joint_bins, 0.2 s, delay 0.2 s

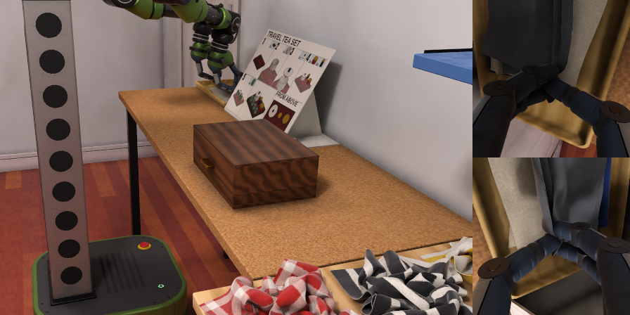R joints -42 21 55 12 -84 39, 476 125 832, 43 7 -90, 90 -1 43, 0, tips 0 -1 143, 12 9 147, -12 13 144. L joints 15 0 83 0 -97 -15, 470 298 832, 43 -7 -90, -90 -2 -43, 0, tips 0 3 140, 12 -2 147, -12 -10 142. Torso joints 781. Base. Camera -164 -1586 1263, 34 87 -35, 94 -35 3

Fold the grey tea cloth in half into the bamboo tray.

129 128 133 126 126 127 0 128 128 128 128 128 128 128 128 128 127 130 132 128 126 129 0 128 128 128 128 128 128 128 128 128 128 128 128 128
